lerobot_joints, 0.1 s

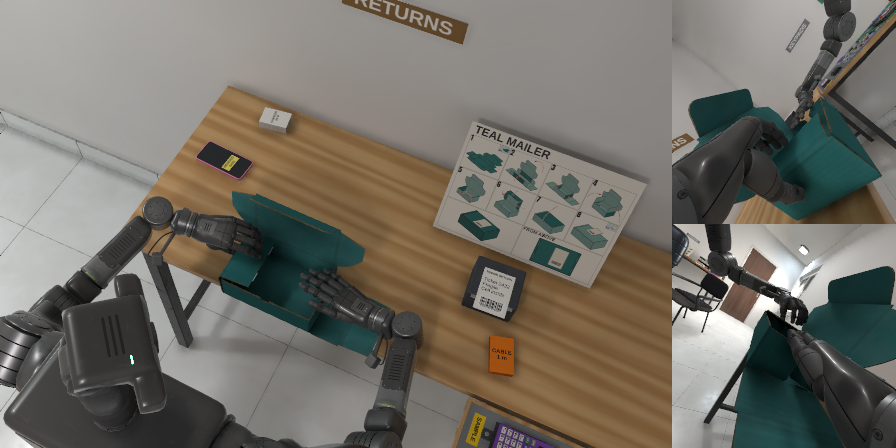R joints 31 27 -30 62 112 -73 -89, 472 -124 806, 0 59 -81, 14 80 59, 28, tips 48 106 75, 27 144 96, 4 153 102, -18 145 97, -40 122 86. L joints 25 25 -19 83 100 -65 -86, 492 97 884, 30 -57 -76, -1 80 -60, 65, tips 15 -2 125, 21 -81 126, 4 -83 126, -12 -79 122, -27 -81 109. Torso joints 328. Base. Camera -139 -363 2257, 49 19 -85, 43 -90 5
{"right_j1.pos": 31.3, "right_j2.pos": 27.2, "right_j3.pos": -29.6, "right_j4.pos": 61.8, "right_j5.pos": 111.6, "right_j6.pos": -73.2, "right_j7.pos": -88.7, "right_grip.pos": 29, "right_thumb_x.pos": 48.3, "right_thumb_y.pos": 105.8, "right_thumb_z.pos": 74.5, "right_index_x.pos": 26.8, "right_index_y.pos": 143.7, "right_index_z.pos": 96.5, "right_middle_x.pos": 4.4, "right_middle_y.pos": 153.2, "right_middle_z.pos": 102.2, "right_ring_x.pos": -18.0, "right_ring_y.pos": 145.2, "right_ring_z.pos": 97.1, "right_little_x.pos": -39.8, "right_little_y.pos": 121.9, "right_little_z.pos": 85.7, "left_j1.pos": 24.7, "left_j2.pos": 25.3, "left_j3.pos": -18.6, "left_j4.pos": 83.4, "left_j5.pos": 99.9, "left_j6.pos": -65.2, "left_j7.pos": -86.4, "left_grip.pos": 68, "left_thumb_x.pos": 15.4, "left_thumb_y.pos": -1.6, "left_thumb_z.pos": 125.2, "left_index_x.pos": 21.2, "left_index_y.pos": -81.0, "left_index_z.pos": 125.6, "left_middle_x.pos": 4.3, "left_middle_y.pos": -82.6, "left_middle_z.pos": 125.7, "left_ring_x.pos": -12.4, "left_ring_y.pos": -79.5, "left_ring_z.pos": 122.0, "left_little_x.pos": -27.3, "left_little_y.pos": -81.5, "left_little_z.pos": 109.5, "t1.pos": 327.5, "forward.pos": 0.0, "left.pos": 0.0, "turn_left.pos": 0.0}

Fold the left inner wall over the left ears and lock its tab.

{"right_j1.pos": 31.7, "right_j2.pos": 26.9, "right_j3.pos": -30.5, "right_j4.pos": 60.2, "right_j5.pos": 110.8, "right_j6.pos": -73.3, "right_j7.pos": -87.3, "right_grip.pos": 30, "right_thumb_x.pos": 54.3, "right_thumb_y.pos": 103.8, "right_thumb_z.pos": 74.6, "right_index_x.pos": 26.9, "right_index_y.pos": 143.8, "right_index_z.pos": 96.3, "right_middle_x.pos": 4.4, "right_middle_y.pos": 153.3, "right_middle_z.pos": 102.0, "right_ring_x.pos": -18.1, "right_ring_y.pos": 145.2, "right_ring_z.pos": 97.1, "right_little_x.pos": -43.0, "right_little_y.pos": 113.7, "right_little_z.pos": 93.0, "left_j1.pos": 25.1, "left_j2.pos": 25.9, "left_j3.pos": -20.1, "left_j4.pos": 85.2, "left_j5.pos": 96.3, "left_j6.pos": -63.7, "left_j7.pos": -84.8, "left_grip.pos": 58, "left_thumb_x.pos": 14.9, "left_thumb_y.pos": -8.3, "left_thumb_z.pos": 125.2, "left_index_x.pos": 21.2, "left_index_y.pos": -78.1, "left_index_z.pos": 125.7, "left_middle_x.pos": 4.3, "left_middle_y.pos": -80.1, "left_middle_z.pos": 124.7, "left_ring_x.pos": -12.4, "left_ring_y.pos": -76.8, "left_ring_z.pos": 122.0, "left_little_x.pos": -27.4, "left_little_y.pos": -79.1, "left_little_z.pos": 109.5, "t1.pos": 327.2, "forward.pos": 0.0, "left.pos": -0.1, "turn_left.pos": 0.0}
